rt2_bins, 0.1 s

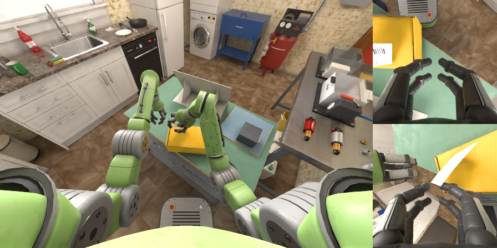R 480 61 1019, 18 51 -84, -30 -78 -54, 15, tips 18 -16 146, 18 16 146, -18 16 147, -18 -16 147. L 556 171 964, -18 1 -98, 7 100 0, 12, tips 19 14 147, 18 -14 147, -18 -14 147, -18 14 147. Base. Head 0 54. Camera 107 1 1558, 58 0 -81, 0 -100 0

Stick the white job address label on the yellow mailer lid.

0 125 128 124 128 128 128 224 128 128 128 128 128 128 128 128 128 128 128 128 128 128 128 128 128 128 230 128 128 128 128 128 128 128 128 128 128 128 128 128 128 128 128 128
